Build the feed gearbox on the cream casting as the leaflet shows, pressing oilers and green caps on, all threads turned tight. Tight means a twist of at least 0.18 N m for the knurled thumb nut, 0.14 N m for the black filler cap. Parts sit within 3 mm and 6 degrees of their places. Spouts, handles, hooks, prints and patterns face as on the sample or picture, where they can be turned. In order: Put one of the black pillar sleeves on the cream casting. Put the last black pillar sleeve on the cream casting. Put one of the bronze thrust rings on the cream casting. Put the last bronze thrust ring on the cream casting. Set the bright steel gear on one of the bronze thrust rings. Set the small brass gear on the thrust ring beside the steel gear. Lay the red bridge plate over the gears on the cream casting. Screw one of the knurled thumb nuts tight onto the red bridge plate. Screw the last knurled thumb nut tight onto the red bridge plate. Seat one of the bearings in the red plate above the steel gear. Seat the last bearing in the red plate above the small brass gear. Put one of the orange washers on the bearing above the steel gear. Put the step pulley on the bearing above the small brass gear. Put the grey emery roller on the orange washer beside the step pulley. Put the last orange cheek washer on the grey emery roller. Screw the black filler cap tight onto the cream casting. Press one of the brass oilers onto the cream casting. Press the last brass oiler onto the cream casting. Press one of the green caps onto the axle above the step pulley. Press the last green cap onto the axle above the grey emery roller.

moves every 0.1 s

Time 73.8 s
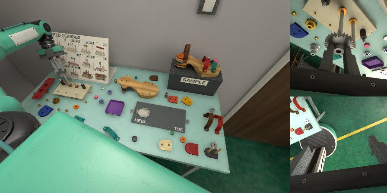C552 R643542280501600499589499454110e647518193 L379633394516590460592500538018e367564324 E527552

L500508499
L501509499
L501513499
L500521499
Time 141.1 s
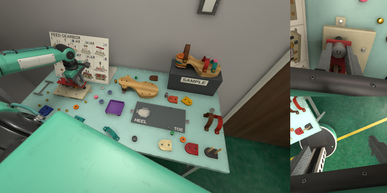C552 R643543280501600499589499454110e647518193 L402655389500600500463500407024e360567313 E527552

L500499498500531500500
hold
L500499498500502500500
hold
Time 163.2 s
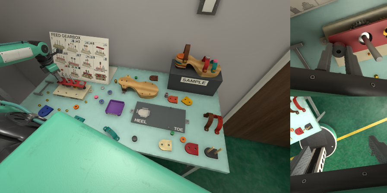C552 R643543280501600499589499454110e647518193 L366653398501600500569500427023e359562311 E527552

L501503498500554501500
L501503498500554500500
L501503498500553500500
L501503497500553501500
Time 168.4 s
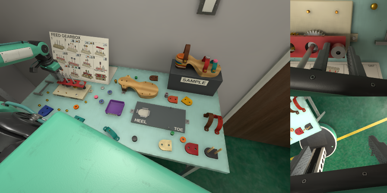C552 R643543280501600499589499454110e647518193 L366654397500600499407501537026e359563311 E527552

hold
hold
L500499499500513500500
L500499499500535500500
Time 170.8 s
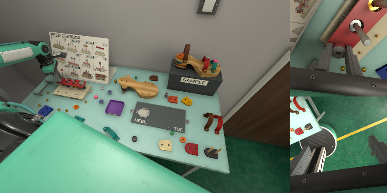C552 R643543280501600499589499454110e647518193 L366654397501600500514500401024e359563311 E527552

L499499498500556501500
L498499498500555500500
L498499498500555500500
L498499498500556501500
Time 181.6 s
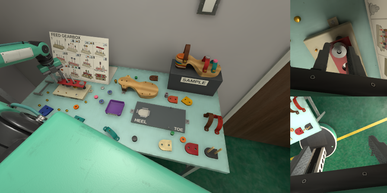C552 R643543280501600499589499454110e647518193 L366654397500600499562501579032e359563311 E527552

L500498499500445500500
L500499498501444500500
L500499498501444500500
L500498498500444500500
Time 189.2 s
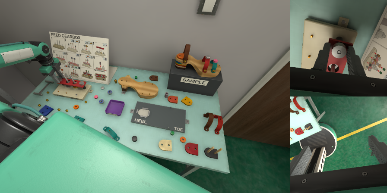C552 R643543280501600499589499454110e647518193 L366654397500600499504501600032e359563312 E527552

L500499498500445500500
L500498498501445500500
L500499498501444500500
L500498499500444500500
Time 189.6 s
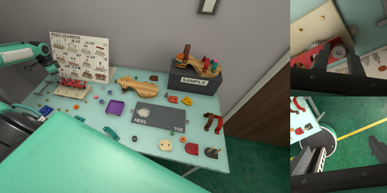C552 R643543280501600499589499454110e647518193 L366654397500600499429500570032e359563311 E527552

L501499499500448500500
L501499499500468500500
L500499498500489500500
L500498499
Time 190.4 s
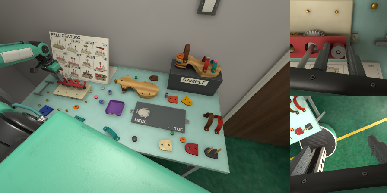C552 R643543280501600499589499454110e647518193 L366654397500600500407500537032e359563311 E527552

hold
hold
hold
hold
L500499499500504500500
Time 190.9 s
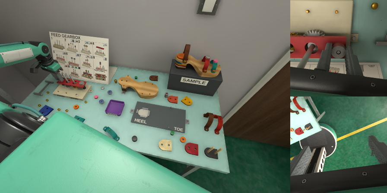C552 R643543280501600499589499454110e647518193 L366654397500600500407500537025e359563311 E527552

L500499499500523500500
L500499498500544500500
L500499498500554500500
L500499498500555500500
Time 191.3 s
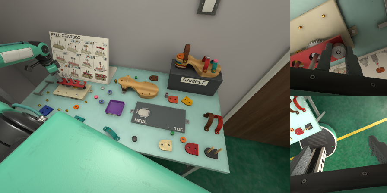C552 R643543280501600499589499454110e647518193 L366654397501600500432501574025e359563311 E527552

L500499498500555501500
L500499498500555501500
L500499498500556501500
L501499498500556501500
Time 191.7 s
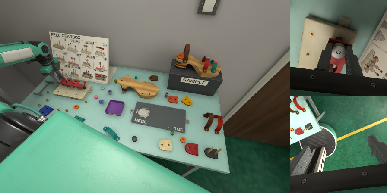C552 R643543280501600499589499454110e647518193 L366654397501600500518500598025e359563311 E527552

L501499498500556501500
L500499497500555501500
L500499497500556501500
L500499497500556501500
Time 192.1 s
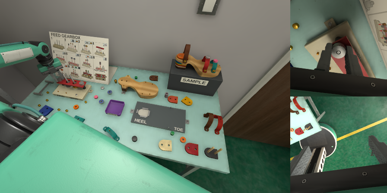C552 R643543280501600499589499454110e647518193 L366654397501600499585500552025e359563311 E527552

L500499497500556501500
L500499497501555501500
L500499497501555500500
L500499497500556501500
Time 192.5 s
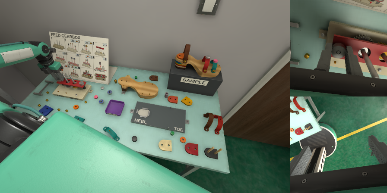C552 R643543280501600499589499454110e647518193 L366654397501600500596499472025e359563311 E527552

L499499497500556501500
L499499497500555500500
L499499497500555500500
L499499497501556500500
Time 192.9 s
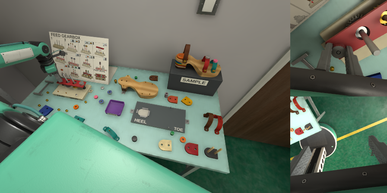C552 R643543280501600499589499454110e647518193 L366654397501600499544499410025e359563311 E527552

L499499497501556500500
L499499498500555500500
L499499498500556500500
L499499498501556500500
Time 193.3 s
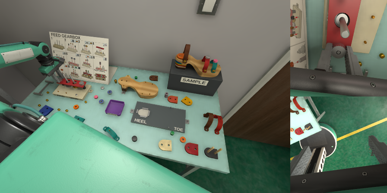C552 R643543280501600499589499454110e647518193 L366655397501600499463500407025e359564312 E527552

L498499498501556500500
L499499498500556500500
L499499498500555500500
L499499498500551500500
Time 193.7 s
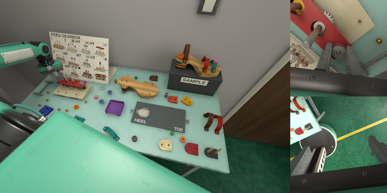C552 R643543280501600499589499454110e647518193 L366655397500600499406500465025e359563312 E527552

L499499498500532500500
L499499498500512500500
hold
hold
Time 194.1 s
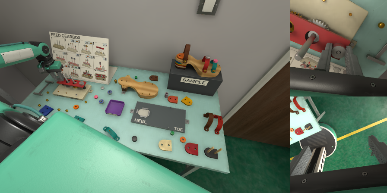C552 R643543280501600499589499454110e647518193 L366655397500600499400500493025e359563311 E527552

L499498499500500500510
L499498499500500500508
hold
L501499498
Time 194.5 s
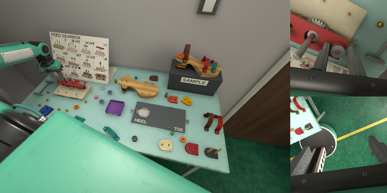C552 R643543280501600499589499454110e647518193 L366654397500600499400500494033e359563312 E527552

L501499498501495500500
L500499499501476500500
L500498499500456500500
L501498499500447500500
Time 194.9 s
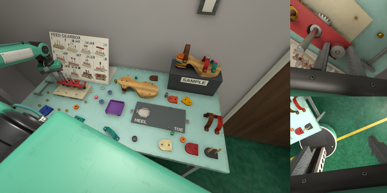C552 R643543280501600499589499454110e647518193 L366655397500600500408500460033e359563312 E527552

L500499499500445500500
L500499499500445500500
L501498498500445500500
L500498498501445500500
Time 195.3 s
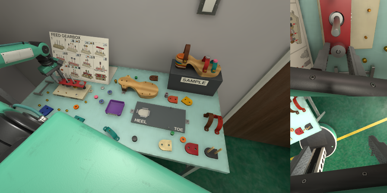C552 R643543280501600499589499454110e647518193 L366655397500600499467500406033e359563311 E527552

L500499498501444500500
L500499499500444500500
L500499499500444500500
L501498499500445500500
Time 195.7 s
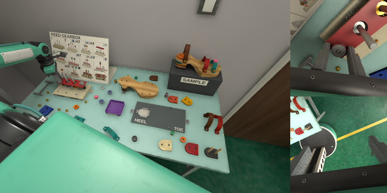C552 R643543280501600499589499454110e647518193 L366655397500600500548500413033e359563311 E527552

L501498498500445499500
L500498499500445499500
L500499499500445500500
L500499499500445500500
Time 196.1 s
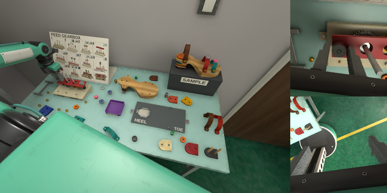C552 R643543280501600499589499454110e647518193 L366655397500600500597500476033e359563312 E527552

L500499498500444500500
L500498498500444500500
L500498498500445500500
L500499499501445500500
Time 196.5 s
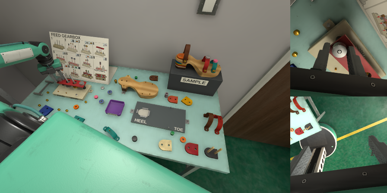C552 R643543280501600499589499454110e647518193 L366654397500600499583500556033e359563312 E527552

L500499499501444500500
L501499499500444500500
L501498499500445500500
L500499498500444500500
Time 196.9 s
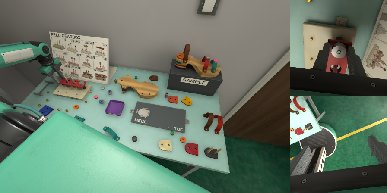C552 R643543280501600499589499454110e647518193 L366655397500600499525501597033e359564312 E527552

L500498498500444500500
L500499498500445500500
L500498499501445500500
L500499499501445500500
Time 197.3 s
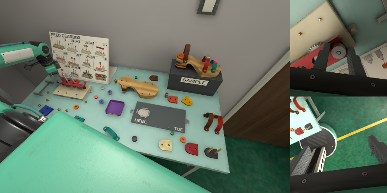C552 R643543280501600499589499454110e647518193 L366655397500600499437501577033e359563311 E527552

L501498499500448500500
L501499498500468500500
L500499499500488500500
hold
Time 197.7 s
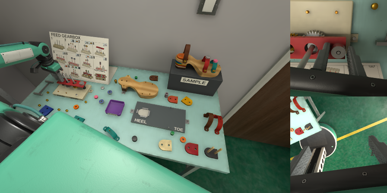C552 R643543280501600499589499454110e647518193 L366655397500600499407500538033e359564312 E527552

L500498499500500500481
L500498498
hold
hold
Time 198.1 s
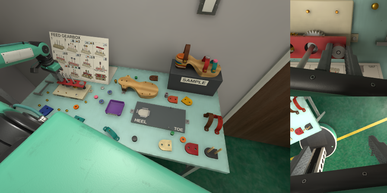C552 R643543280501600499589499454110e647518193 L366655397501600499407501537023e359564312 E527552

L500498498501504500500
L500498498501522500500
L500498498500540500500
L500498498500549500500
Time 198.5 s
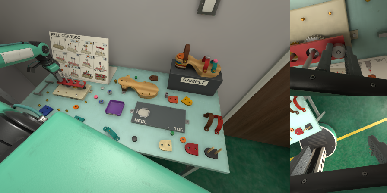C552 R643543280501600499589499454110e647518193 L366655397500600499423501564023e359563311 E527552

L500498498500551500500
L500498498500551500500
L500498498500552500500
L500498498500551500500
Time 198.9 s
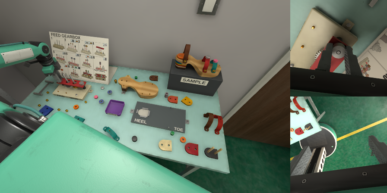C552 R643543280501600499589499454110e647518193 L366655397500600499479501598023e359563311 E527552

L500498498500551500500
L500498498500552500500
L500498497500551500500
L500498497500551500500
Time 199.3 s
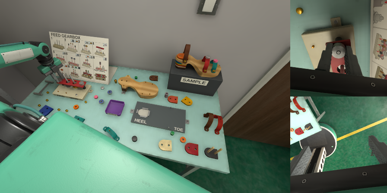C552 R643543280501600499589499454110e647518193 L366655397500600499561500579023e359563311 E527552

L500498497500551500500
L500498497500551500500
L500498497500551500500
L500498497500551500500
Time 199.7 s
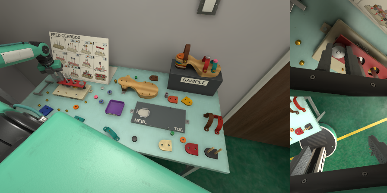C552 R643543280501600499589499454110e647518193 L366655397500600500599500515023e359563311 E527552

L500498497500551500500
L500498497500551500500
L499498497500552500500
L499498497500552500500
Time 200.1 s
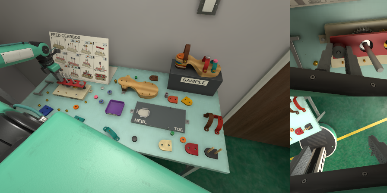C552 R643543280501600499589499454110e647518193 L366655397500600500583500444023e359563311 E527552

L499498497500553501500
L499498497500554501500
L499498497500555501500
L500498498500556501500
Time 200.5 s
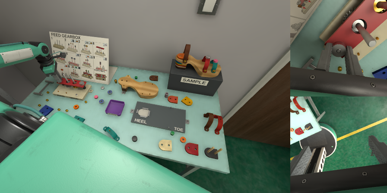C552 R643542280501600499589499454110e647518193 L365655397501600500524499403025e359563311 E527552

L502498498500552501500
L503498498500535500500
hold
L502498497500505500500
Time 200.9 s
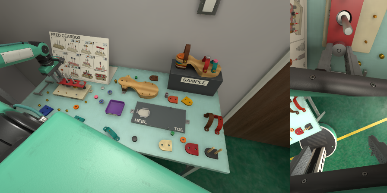C552 R643543280501600499589499454110e647518193 L365655397500600500477500403023e359563311 E527552

hold
L502498497500503500512
hold
hold
